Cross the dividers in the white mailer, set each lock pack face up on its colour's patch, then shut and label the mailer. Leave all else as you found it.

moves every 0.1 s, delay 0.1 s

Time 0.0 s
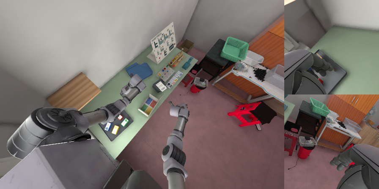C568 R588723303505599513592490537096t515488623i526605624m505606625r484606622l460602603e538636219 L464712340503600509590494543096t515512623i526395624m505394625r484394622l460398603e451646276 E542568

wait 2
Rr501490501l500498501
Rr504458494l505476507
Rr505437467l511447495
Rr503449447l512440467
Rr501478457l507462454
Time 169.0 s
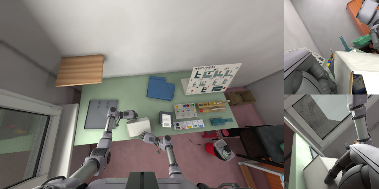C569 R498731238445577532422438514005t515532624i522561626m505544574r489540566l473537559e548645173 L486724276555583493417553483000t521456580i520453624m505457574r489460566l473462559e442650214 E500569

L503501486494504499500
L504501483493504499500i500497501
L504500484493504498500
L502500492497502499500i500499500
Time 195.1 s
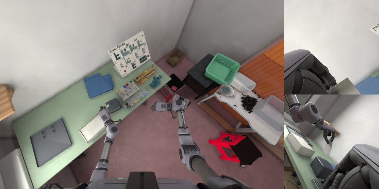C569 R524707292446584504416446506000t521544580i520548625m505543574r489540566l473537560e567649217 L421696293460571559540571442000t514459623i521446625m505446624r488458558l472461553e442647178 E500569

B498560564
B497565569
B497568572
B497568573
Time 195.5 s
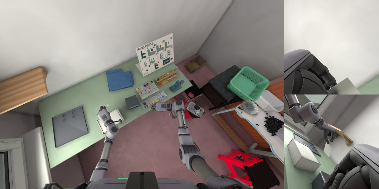C569 R524708292446584504416446506000t521544580i520548625m505543574r489540566l473537560e564649218 L421696293460571559540571442000t514459623i521446625m505446624r488458558l472461553e440647177 E500569

B497565571
B497562567
B498555559
B498547550
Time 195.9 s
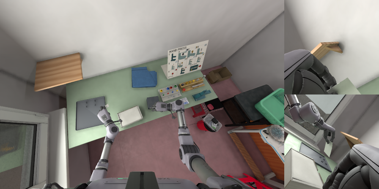C569 R523708292446584504416446506000t521544580i520548625m505543574r489540566l473537560e568649216 L420696293460571559540571442000t514459623i521446625m505446624r488458558l472461553e443647179 E500569

B499537539
B500526528
B500515517
hold
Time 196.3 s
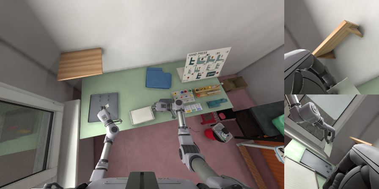C569 R523708292446584504416446506000t521544580i520548625m505543574r489540566l473537560e564649218 L420696293460571559540571442000t514459623i521446625m505446624r488458558l472461553e440647177 E500569

hold
hold
hold
hold
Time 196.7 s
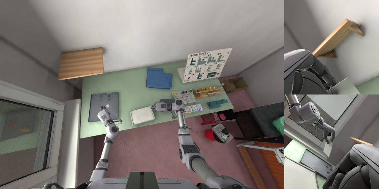C569 R524707291446584504416446506000t521544580i520548625m505543574r489540566l473537560e564649218 L421696293460571559540571442000t514459623i521446625m505446624r488458558l472461553e440647177 E500569

hold
L494497497492502495500
L489493495485504490500
L493491496484507490500
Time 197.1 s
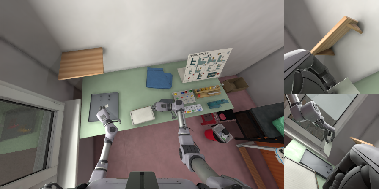C569 R524707292446584504416446506000t521544580i520548625m505543574r489540566l473537560e564649218 L419696292465577554542564436000t514459623i521446625m505446624r488458558l472461553e440646176 E500569

L501493499487509492500
L507495502490511495500
L509495504491513496500
L513496506492515497500
